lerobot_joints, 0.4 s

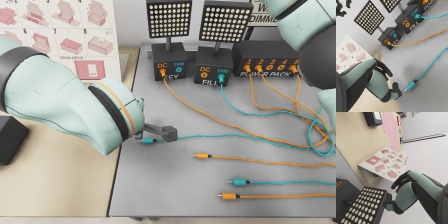R joints 114 29 -44 58 98 -85 -18, 712 34 1064, 56 -8 -82, 13 99 -1, 8, tips 15 25 90, 15 54 91, 5 37 62. L joints 134 54 -102 135 95 -91 145, 460 66 870, -1 0 -100, -100 -6 1, 10, tips 15 -23 91, 15 -56 91, 6 -36 62. Torso joints 112. Base. Head 0 34. Camera 251 0 1201, 61 0 -80, 0 -100 0
{"right_j1.pos": 113.9, "right_j2.pos": 28.9, "right_j3.pos": -43.6, "right_j4.pos": 57.8, "right_j5.pos": 98.0, "right_j6.pos": -85.4, "right_j7.pos": -17.9, "right_grip.pos": 10, "right_thumb_x.pos": 14.9, "right_thumb_y.pos": 24.9, "right_thumb_z.pos": 90.3, "right_index_x.pos": 14.6, "right_index_y.pos": 54.4, "right_index_z.pos": 91.4, "right_middle_x.pos": 5.1, "right_middle_y.pos": 36.6, "right_middle_z.pos": 62.0, "left_j1.pos": 133.8, "left_j2.pos": 54.3, "left_j3.pos": -101.7, "left_j4.pos": 135.3, "left_j5.pos": 95.1, "left_j6.pos": -90.8, "left_j7.pos": 144.6, "left_grip.pos": 13, "left_thumb_x.pos": 15.0, "left_thumb_y.pos": -23.1, "left_thumb_z.pos": 90.7, "left_index_x.pos": 14.7, "left_index_y.pos": -55.8, "left_index_z.pos": 91.3, "left_middle_x.pos": 5.6, "left_middle_y.pos": -36.1, "left_middle_z.pos": 62.1, "t1.pos": 112.3, "forward.pos": 0.0, "left.pos": 0.0, "turn_left.pos": 0.0, "pan.pos": -0.1, "tilt.pos": 33.9}

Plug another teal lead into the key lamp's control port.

{"right_j1.pos": 113.9, "right_j2.pos": 28.9, "right_j3.pos": -43.6, "right_j4.pos": 58.1, "right_j5.pos": 98.0, "right_j6.pos": -85.4, "right_j7.pos": -17.8, "right_grip.pos": 10, "right_thumb_x.pos": 14.9, "right_thumb_y.pos": 24.6, "right_thumb_z.pos": 90.5, "right_index_x.pos": 14.5, "right_index_y.pos": 54.5, "right_index_z.pos": 91.4, "right_middle_x.pos": 5.3, "right_middle_y.pos": 36.7, "right_middle_z.pos": 62.0, "left_j1.pos": 133.9, "left_j2.pos": 54.2, "left_j3.pos": -101.8, "left_j4.pos": 135.4, "left_j5.pos": 95.1, "left_j6.pos": -90.8, "left_j7.pos": 144.7, "left_grip.pos": 13, "left_thumb_x.pos": 15.1, "left_thumb_y.pos": -22.9, "left_thumb_z.pos": 90.7, "left_index_x.pos": 14.7, "left_index_y.pos": -55.8, "left_index_z.pos": 91.3, "left_middle_x.pos": 5.7, "left_middle_y.pos": -36.7, "left_middle_z.pos": 61.3, "t1.pos": 112.8, "forward.pos": -0.3, "left.pos": 0.0, "turn_left.pos": 0.0, "pan.pos": -0.3, "tilt.pos": 33.8}
